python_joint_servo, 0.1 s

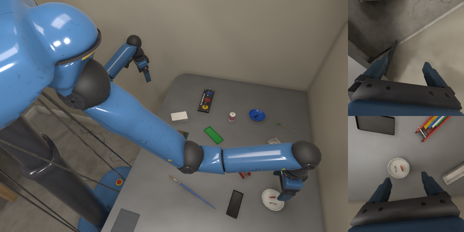R joints 50 33 74 3 -105 2, 442 -635 94, 6 0 -100, 78 62 4, 80. L joints 5 12 100 0 -105 -19, 526 254 57, 12 1 -99, 24 97 4, 94. Torso joints 728. Base. Camera -10 -620 834, 42 50 -76, 72 -69 -5
right.servo_j([0.876, 0.582, 1.287, 0.045, -1.827, 0.035])
right.gripper.move(0.080)
left.servo_j([0.085, 0.210, 1.741, -0.003, -1.830, -0.327])
left.gripper.move(0.094)
torso.move(0.728)
base.move(0.000, 0.000, 0.000)

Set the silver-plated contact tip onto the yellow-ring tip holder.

right.servo_j([0.907, 0.593, 1.199, 0.015, -1.777, 0.065])
left.servo_j([0.085, 0.210, 1.740, -0.004, -1.829, -0.327])
